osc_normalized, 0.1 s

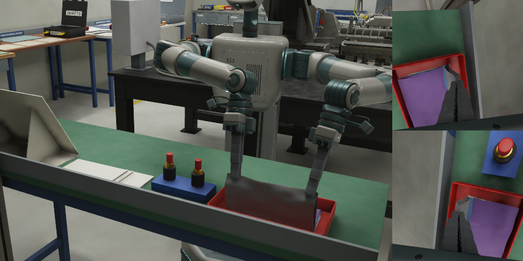R 768 134 125, 38 7 -92, -92 12 -37, 2. L 795 339 125, 35 -17 -92, 92 -12 38, 2. Base. Camera 1835 376 645, -89 -30 -34, -32 95 1

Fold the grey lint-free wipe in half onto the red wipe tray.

[-0.033, 0.006, -0.028, -0.003, -0.018, 0.000, 0.95, -0.033, 0.006, -0.029, -0.002, -0.018, 0.002, 0.95, 0.000, 0.000, 0.000]
